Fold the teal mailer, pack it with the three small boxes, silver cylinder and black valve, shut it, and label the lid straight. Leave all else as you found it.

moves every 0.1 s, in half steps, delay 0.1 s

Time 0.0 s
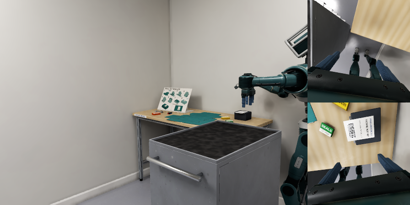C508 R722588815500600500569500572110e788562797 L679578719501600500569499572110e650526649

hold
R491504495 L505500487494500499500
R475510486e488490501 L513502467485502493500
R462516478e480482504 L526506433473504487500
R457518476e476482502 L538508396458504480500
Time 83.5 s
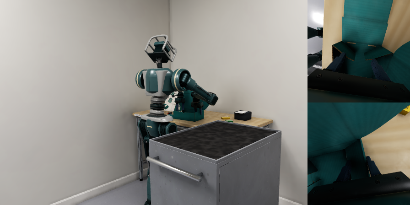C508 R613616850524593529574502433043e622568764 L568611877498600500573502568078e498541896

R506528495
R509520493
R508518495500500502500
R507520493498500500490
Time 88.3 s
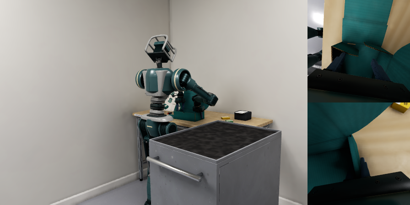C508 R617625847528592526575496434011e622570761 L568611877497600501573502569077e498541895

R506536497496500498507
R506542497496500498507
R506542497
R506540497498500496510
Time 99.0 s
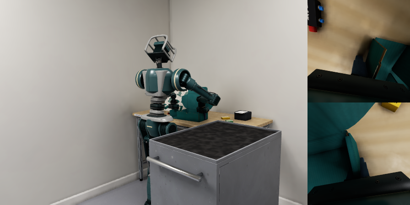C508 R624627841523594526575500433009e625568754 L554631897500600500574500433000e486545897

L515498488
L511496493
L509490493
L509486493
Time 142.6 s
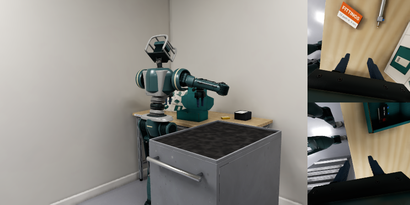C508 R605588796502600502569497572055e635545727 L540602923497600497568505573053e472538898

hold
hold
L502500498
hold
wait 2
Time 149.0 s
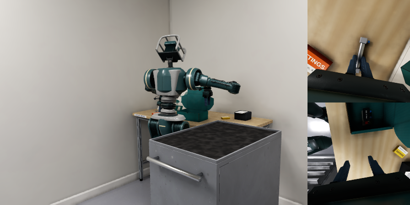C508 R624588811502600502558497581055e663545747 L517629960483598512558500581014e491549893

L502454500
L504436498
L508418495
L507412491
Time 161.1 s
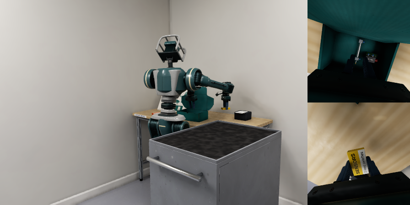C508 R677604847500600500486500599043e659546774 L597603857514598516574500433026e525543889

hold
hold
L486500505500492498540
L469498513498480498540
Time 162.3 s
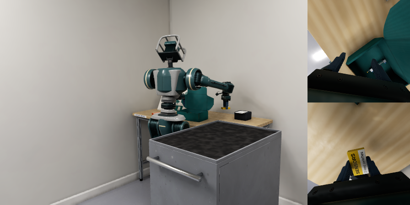C508 R677604847500600500486500599043e659546775 L562601876505598517599493512078e489543895

L422498564493434495500
L424498566493434495500
L424500568494434497500
L429500569496436496500
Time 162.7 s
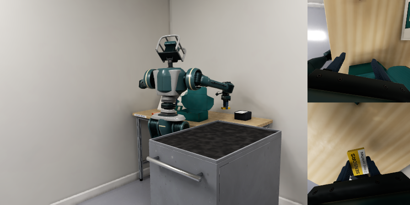C508 R677604847500600500486500599043e659546775 L548600888502599514585491552078e475541892

L431500571496436496500
L433500571496434496500
L433500569494434497500
L434500569493436495500
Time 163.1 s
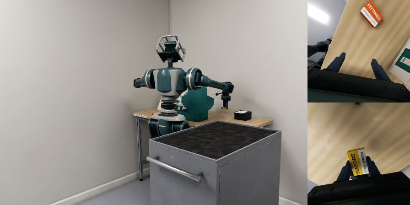C508 R677604847500600500486500599043e659546775 L533600904498599510550492586078e461538888

L436500567495436494500
L438500564496434496500
L440500564496434496500
L442500560496436496500
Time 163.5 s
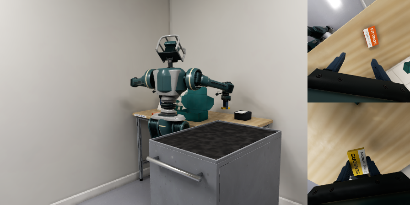C508 R677604847500600500486500599043e659546775 L520600918498600505504495600078e454536884

L443500554496438496500
L448500547496444496500
L461500534498458496500
L476498520498472498500
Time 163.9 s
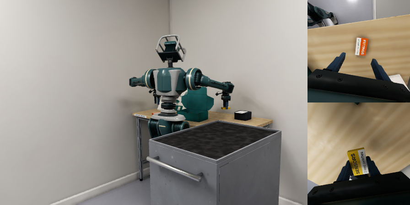C508 R677604847500600500486500599043e659546775 L508601930500600500459500591078e450534882

L489498509
L496500504500496500500
hold
L500500500
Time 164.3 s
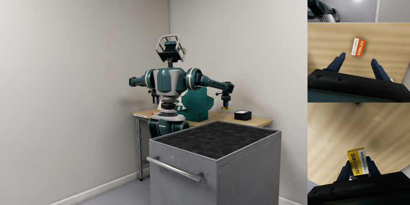C508 R677604847500600500486500599043e659546775 L506601931500600500453500588078e450534882

L500502498
L500514498
L500532500
L502560500
L502582498500498500500
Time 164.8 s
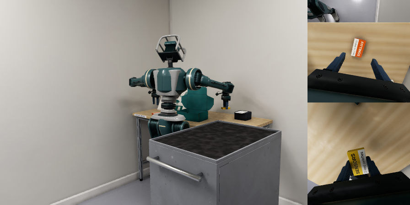C508 R677604847500600500486500599043e659546775 L506604931500600500453500588078e451535882

L500590498e517518508
L500586500e519520508
L502570502
L500558500
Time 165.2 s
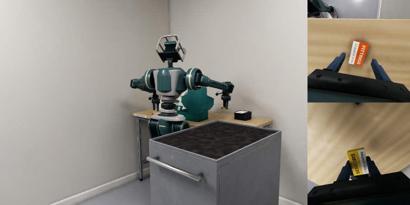C508 R677604847500600500486500599043e659546775 L506621931500600500452500588078e454540883

L500536500
L500520500
hold
hold
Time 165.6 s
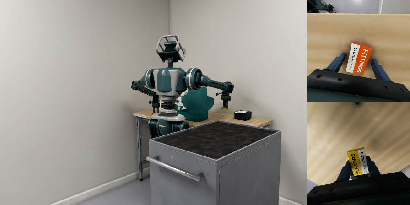C508 R677604847500600500486500599043e659546775 L506630931500600500452500588078e457543884

L500500500500500500467
hold
hold
hold
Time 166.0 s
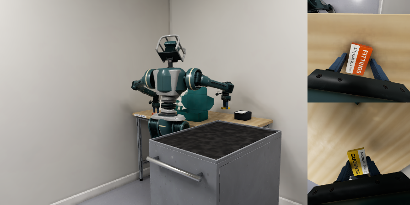C508 R677604847500600500486500599043e659546775 L506631931500600500452500588062e457543884

hold
hold
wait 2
L500498500500500500490
L500490500
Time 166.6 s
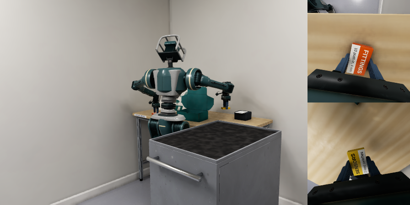C508 R677604847500600500486500599043e659546775 L506631931500600500452500588051e457543884

L500476500
L500454500
L500434500
L500418500
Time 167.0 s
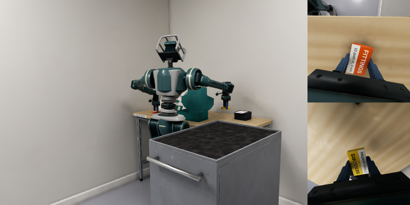C508 R677604848500600500486500599043e659546775 L506624931500600500452500588051e455541883

L498412498
L500426498
L500450498
L500476500
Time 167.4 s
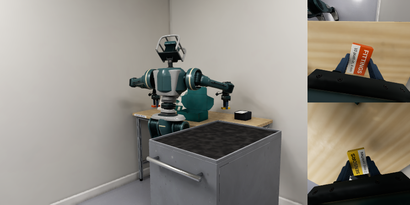C508 R677604847500600500486500599043e659546775 L506607930500600500452500588051e451536882

hold
hold
hold
L500500500
R501496490502504500500
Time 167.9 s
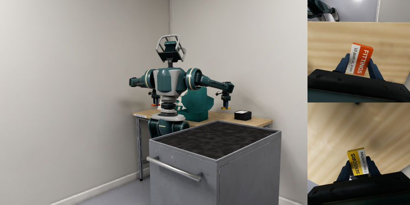C508 R677604847500600500486500599043e659546775 L506605931500600500452500588051e451535882

R501490474504512500500
R499478448508526497500
R494464422512542497500
R483454409514554497500
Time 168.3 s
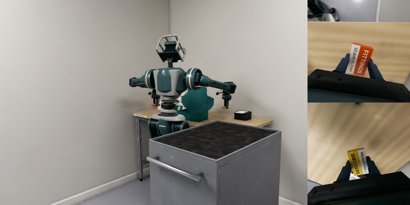C508 R676599837503600505505494600043e663546760 L506606931500600500452500588051e451535882

R467452413516562498500
R448456427516566502500
R432462444515568505500
R418468466513568507500
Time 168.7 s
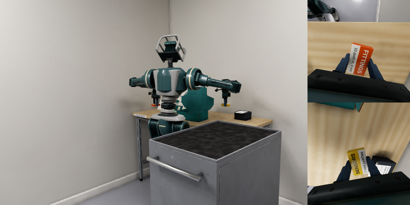C508 R668591823508599514543484589043e663542743 L506605931500600500452500588051e451535882

R408474483511568509500e499492486
R398482502509570513500
R389488517507570513500
R383498534503568514500
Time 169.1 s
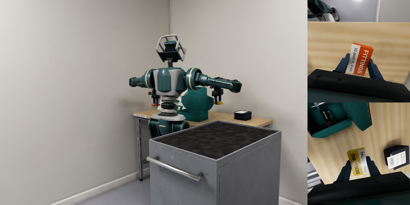C508 R645586822510598518585482549043e663543742 L506605931500600500452500588051e451535882

R382504546501568514500
R383510556499566514500
R384514562497564514500e469536634
R386520568495564515500e465504634
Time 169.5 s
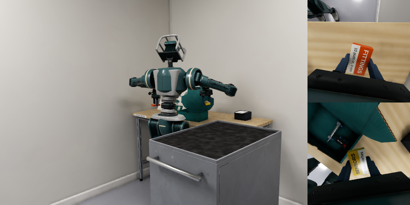C508 R623588831508599514599490510043e661551760 L506605931500600500452500588051e451535882

R393526573495562513500e455498629
R397530579495560511500e444498620
R402534582493558511500e431504611
R408536586493554511500e419514598
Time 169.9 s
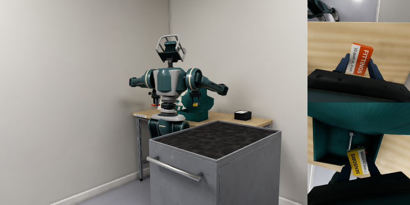C508 R599594850505600506592498461043e647552794 L506605931500600500452500588051e451535882

R414540583493550509500e414522583
R429534571495542507500
R451524551497530506500
R473514531500518504500
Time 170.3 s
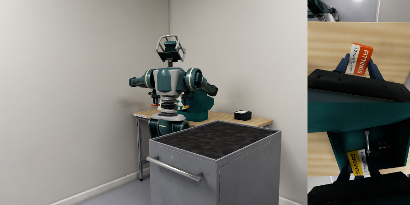C508 R584601864501600500578499437043e634555807 L506606931500600500452500588051e451535882

hold
hold
hold
R500512500
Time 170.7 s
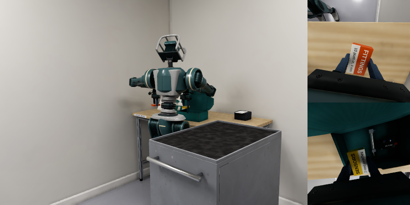C508 R582602866500600500574500433043e630556809 L506605931500600500452500588051e451535882

R498528498
R498554498
R498574500
R498586498
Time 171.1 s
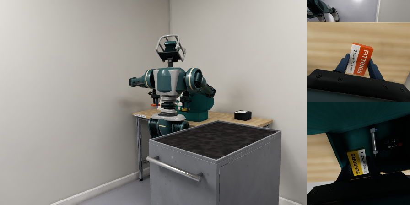C508 R582610866500600500574500433043e629559808 L506605931500600500452500588051e451535882

R498582500
R500564500
R500546500e494512497
R500528500
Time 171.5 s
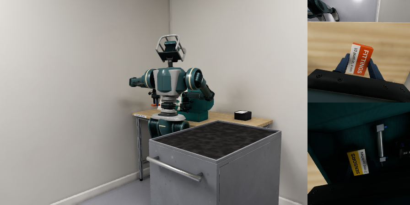C508 R581627866500600500574500433043e626566806 L506606931500600500452500588051e451535882

R502514500
R500506500
R500502500500500500512
hold
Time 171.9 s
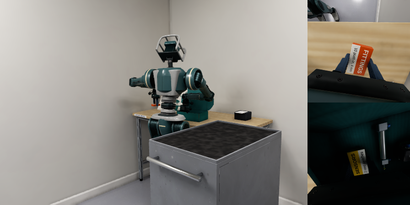C508 R582628866500600500574500433043e626567806 L506605931500600500452500588051e451535882

hold
hold
hold
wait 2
R500490500
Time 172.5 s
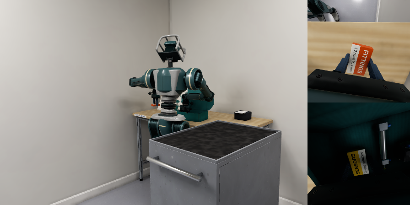C508 R582629866500600500574500433055e625567806 L506605931500600500452500588051e451535882

R502476500
R502454500
R500434500
R498416500
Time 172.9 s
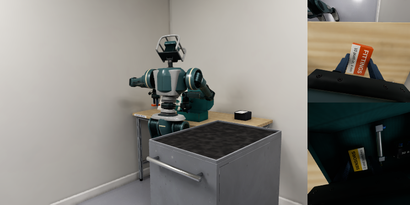C508 R582620866500600500574500433055e627564806 L506605931500600500452500588051e451535882

R500408500
R500424500
R502446498e509472511
R509468489
